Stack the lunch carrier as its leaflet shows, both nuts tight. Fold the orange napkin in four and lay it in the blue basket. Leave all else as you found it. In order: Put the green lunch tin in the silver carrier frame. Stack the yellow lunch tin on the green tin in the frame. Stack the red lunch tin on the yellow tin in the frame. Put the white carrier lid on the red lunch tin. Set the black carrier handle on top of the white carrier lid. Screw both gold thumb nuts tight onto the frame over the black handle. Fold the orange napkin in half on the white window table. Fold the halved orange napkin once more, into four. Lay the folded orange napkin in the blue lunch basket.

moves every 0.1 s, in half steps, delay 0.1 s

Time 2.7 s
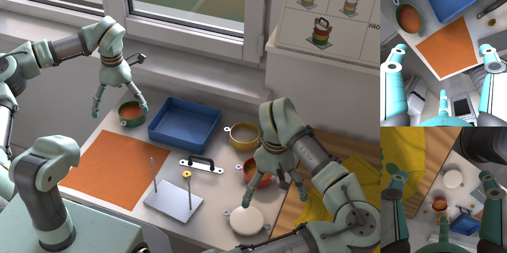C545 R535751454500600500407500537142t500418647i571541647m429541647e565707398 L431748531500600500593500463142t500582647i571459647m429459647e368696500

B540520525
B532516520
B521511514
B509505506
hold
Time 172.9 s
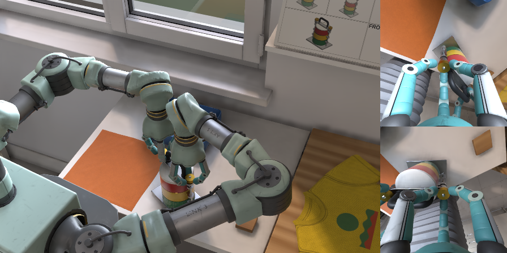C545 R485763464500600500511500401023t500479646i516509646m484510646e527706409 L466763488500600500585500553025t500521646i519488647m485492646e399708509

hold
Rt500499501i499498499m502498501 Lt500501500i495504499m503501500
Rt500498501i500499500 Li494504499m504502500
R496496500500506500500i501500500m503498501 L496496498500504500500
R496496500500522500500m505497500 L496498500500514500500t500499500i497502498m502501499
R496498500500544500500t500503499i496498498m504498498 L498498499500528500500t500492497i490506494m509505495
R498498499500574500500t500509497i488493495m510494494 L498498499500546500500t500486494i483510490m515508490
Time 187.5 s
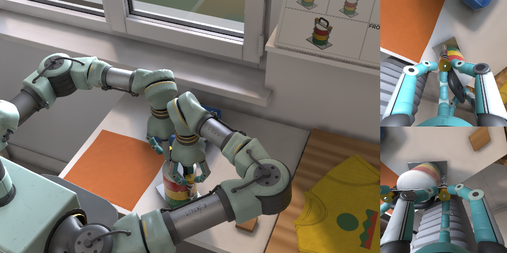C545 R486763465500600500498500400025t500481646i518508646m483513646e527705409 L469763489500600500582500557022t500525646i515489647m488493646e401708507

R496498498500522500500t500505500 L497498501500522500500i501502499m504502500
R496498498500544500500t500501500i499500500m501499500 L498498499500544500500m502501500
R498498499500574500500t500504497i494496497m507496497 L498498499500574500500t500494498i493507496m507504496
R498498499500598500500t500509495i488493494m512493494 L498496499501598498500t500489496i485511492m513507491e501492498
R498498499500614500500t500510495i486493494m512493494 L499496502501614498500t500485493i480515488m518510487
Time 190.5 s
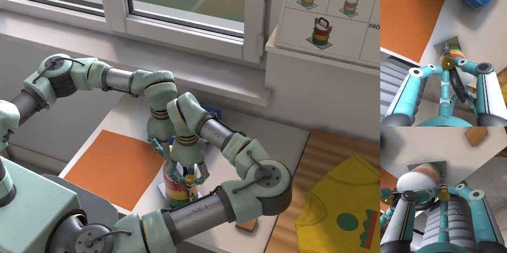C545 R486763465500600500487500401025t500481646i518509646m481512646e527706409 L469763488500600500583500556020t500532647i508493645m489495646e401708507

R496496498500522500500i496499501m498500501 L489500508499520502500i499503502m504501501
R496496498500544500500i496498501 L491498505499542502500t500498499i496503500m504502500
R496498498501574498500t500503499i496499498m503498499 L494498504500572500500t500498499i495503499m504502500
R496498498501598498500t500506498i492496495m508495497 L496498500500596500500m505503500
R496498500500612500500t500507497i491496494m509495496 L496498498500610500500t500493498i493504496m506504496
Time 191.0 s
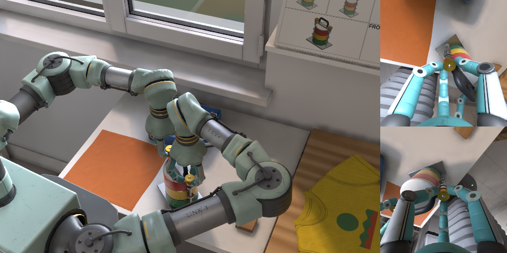C545 R486763465501600500449500414022t500482646i516507647m482511645e527708409 L468764490499600500598501520017t500533647i506496647m493496647e400706507

R496498500500612500500t500506497i488496494m508495496 L496496498500608500500t500488497i488508492m512507492
R496496500500578500500t500507497i485498494m508493496 L498496499498576499500t500489497m511505492
Rt500508497i483499493m508489495 L497496496498538499500t500488496i488510491m512504492
Rt500509496i480500491m509486493 Lt500486495i488512490m516505490
Rt500509496i477499489m512488492 Lt500484494i487514488m519507488
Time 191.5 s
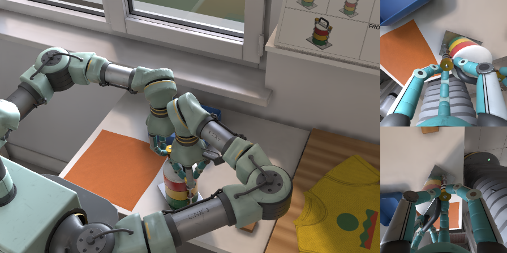C545 R486764465500600499413500452019t500485644i518503646m484511645e528711409 L468764491500600500596500470016t500531647i502493646m491499646e400703507

Lt500483494i486514487m520508487
Ri476500489
R496496498i477501490m512488492 L496496498500500500500
hold
Ri477501490 L496496498i488514489m519507488
Lm518507488
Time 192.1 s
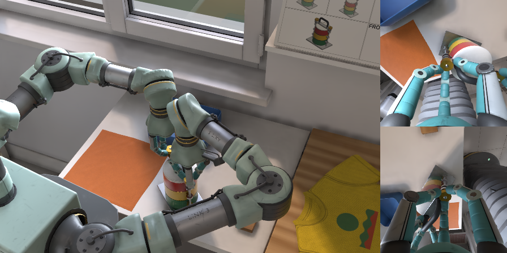C545 R486764464500600500413500451018t500486644i516504646m483511645e528711409 L468764491500600501596500471015t500531647i501494645m492500646e400703507

R497496501t500507496i477500489m514487491 Li488513488
Ri477501489 Lm517507488
Rm514487492 Li491512490
Rt501506497 Li493511491m515507489
Li494511491m514507489
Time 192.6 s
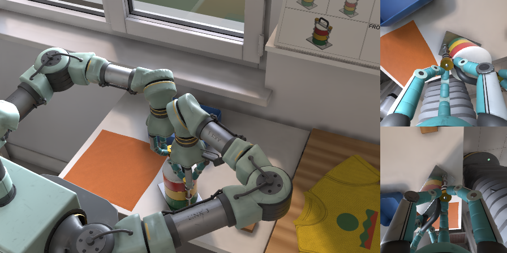C545 R485764464500600500413500451018t500487644i516506646m482512645e528711409 L469764491501600501596500471013t500531647i498495643m493500645e400703507

Ri477501489m515487491 Li495510491m513507489
hold
Rt501505497 Li496510492m512508490
Rm515488491 Li497510492m511508491
Ri477501489 Lm510508491
Rt501504498 Li498510493
Ri477501489
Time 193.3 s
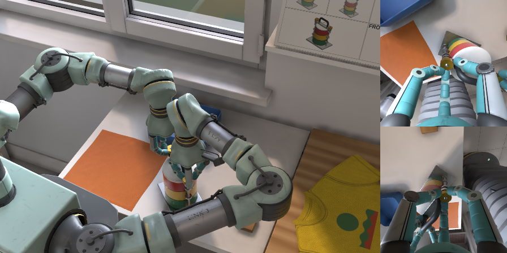C545 R485764464500600500413500451018t500487643i515507646m481512645e528711409 L469764491501600501596499471013t500531647i499495640m493501643e399703507

Rm516488491 Lm510507492
hold
hold
hold
hold
Rm517488490
hold
Rt500503499
hold
hold
hold
hold
Rm518489490
hold
hold
Ri477500489
Rt500502499
hold
hold
hold
hold
hold
Rm519489490
hold
hold
hold
Rm519489489
Rt500501499
hold
hold
hold
Rt500501500
hold
hold
hold
hold
Rm520490489
hold
hold
hold
hold
Ri478499489
hold
hold
hold
hold
hold
hold
hold
Rm520490488
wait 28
Li497509495
hold
hold
hold
hold
hold
Rt500501500i486499494m513494494 L495492496499500502500t500484494i498507495m508507493
R499494502500498500500t500501500i497500499m502499499 L495490496499496502500t500488496i510500501m497501499
R497494501500490500500t500499500i501501500m499500500 L495488496499486502500t500495499i525491506m482492504
R496494500500484500500t500497500i502501500m498501500 L497490496497476501500t500498500i532487507m474488505
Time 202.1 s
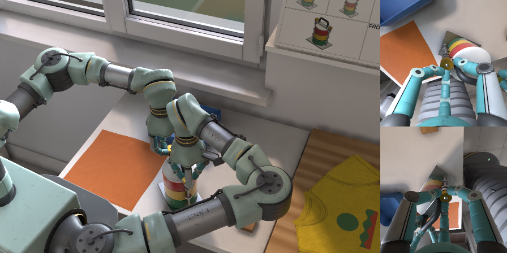C545 R486763464500600499413500451021t500487644i516508646m481514645e528711409 L469764491500600500596500473013t500528646i502494639m491502642e400703507

R494496499500478500500t500495500i502501500m497501500 L502494501499468502500i528490506m480486504
R492498498500478500500i502502500 L505498503499464502500t500502501i514495503m491491502
R490498497500476500500t500497500 L510498503500462500500i503499500m499495500
R490498497500476500500m501499500 L511498501500460500500i497501500m502498500
R490496497500476500500t500495501i503502500 L509498500500460500500t500499500m502499500
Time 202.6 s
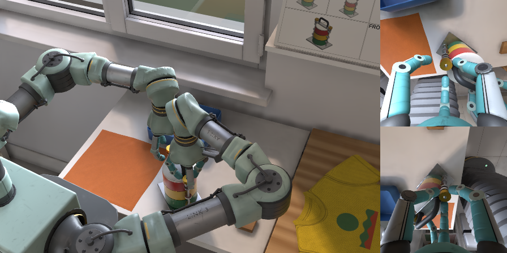C545 R484763464500600500423500437029t500482644i519510646m478515645e527710410 L470763491500600500600500499049t500530647i531484646m470487647e402704506

R492496498500476500500t500494502i503503500m501498501 L506498501500460500500i497501500m502499499
R494496499500476500500t500494502 L502498501501462498500i498501500
R496498500500478500500m499499501 L500496500501464498500i498501500m502500500
R496498498500484500500 L498496499500474500500
Lm501500500
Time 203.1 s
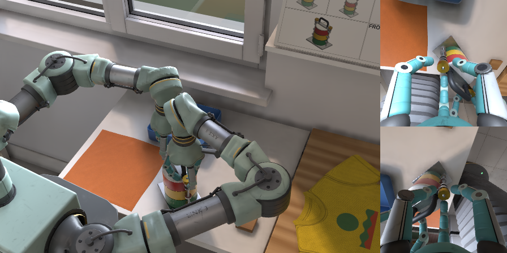C545 R484763464500600500436500423035t500475646i522513646m478513646e527709410 L472763491500600500596500529044t500529647i527485646m473486647e403705505

Li499500500
hold
Li499500500m501499500
Rt500503500i497498500m503498500 Lt500495499i497501500m504501500
Rt500504500i496498500 L497498501t500494499i496502500
Rt500504500i496498500m503498500 L499500502t500494499m504502500
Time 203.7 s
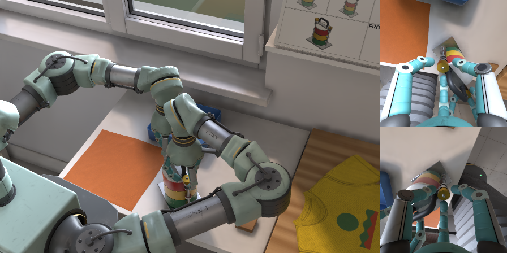C545 R484763464500600499437500422032t500476646i521512646m479512646e527709410 L472763491499600499595501532039t500526647i525486646m476486646e403705505

Rt500504500i496498500m504498500 L499500502t500495500i496502500m504502500
Rt500504500i496498500m503498500 Lt500496500i496502500m504502500
Rt500504500i496498500m504498500 L497498501501502498500t500496500m504503500
Rt500499500i501500500m504498500 Lt500496500i496502500m504503500
R496498498i501500499m504498500 L496498498500502500500t500496501m504504500
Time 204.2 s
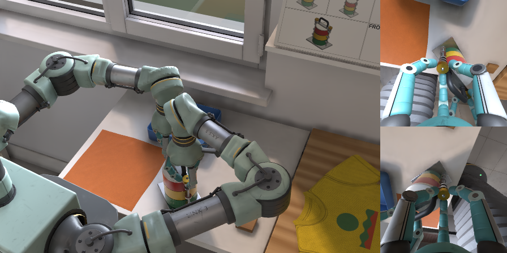C545 R484763464500600500437500422023t500481647i517510647m484510646e527709410 L472763492500600500595500532027t500519646i520489646m481488647e403705505

Rt500504498i494497497m503498498 L496498498500504500500t500501500i496502500m504504499
Rt500510497i488493495m509495495 L496498498500516500500i499501500m504504500
Rt500511496i486492494m510494494 L498498499500530500500i501500500m504503500
R498498499t500511495i486492493m512493493 L498498499500540500500t500494499i495503498m504503498
L498498499501544498500t500489496i488507494m511506493
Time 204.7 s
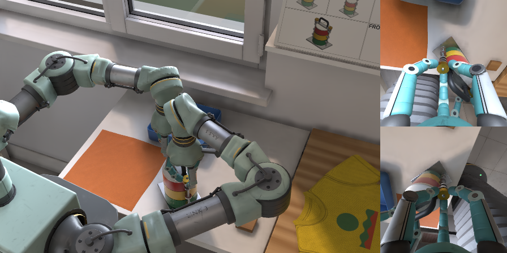C545 R484763464500600500437500422020t500482646i516509646m485509646e527709410 L472763492500600499597501523023t500519646i518489647m484491647e403704505

L497496501501544498500t500485493i482511490m517509489
Rt500510496 L497496501500538500500t500488494i484511491m517508491
L497496501500526500500t500487494i484513490m519507490
Lt500486493i484515490m520506489
Lm521505489
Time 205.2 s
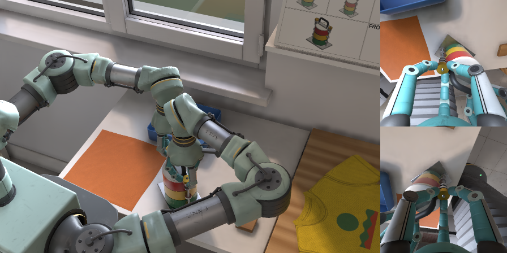C545 R484763464500600499437500422020t500482646i516509646m485509646e527709410 L472763492500600500600500491019t500515646i515487646m484494646e403703505

Li485515490
hold
L496496498500502500500
L496496498500514500500
L496496498500530500500i485516490m522504489
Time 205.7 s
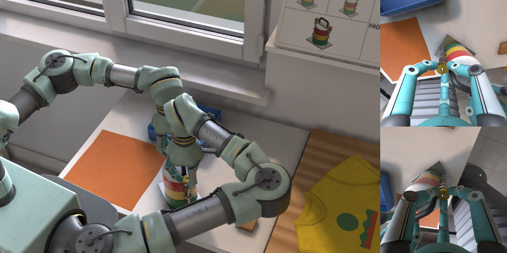C545 R484763464500600500437500422020t500482646i516509646m485509646e527709410 L472763492500600500599500490019t500515646i515488646m484494646e403703505

L498496499500540500500
L498496499500542500500
L497496501500542500500
L497496501501540498500i485517489m522503489
L497496501501528498500
